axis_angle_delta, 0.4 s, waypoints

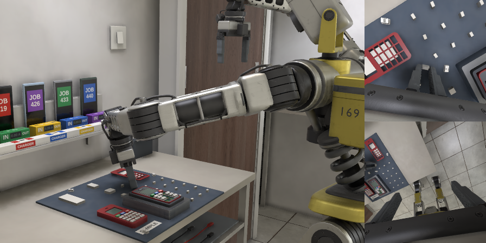R 401 -44 392, 0 0 -100, 0 -100 0, 110. L 484 302 21, -12 -21 -97, -86 50 0, 17. Base. Camera -486 1020 466, 71 -67 -20, -68 -73 2

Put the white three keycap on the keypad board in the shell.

right position: 0.0 0.0 0.0
left position: 0.0 0.0 0.3; rotation: 0.98 0.20 -0.08 0.2; gripper: 1.3
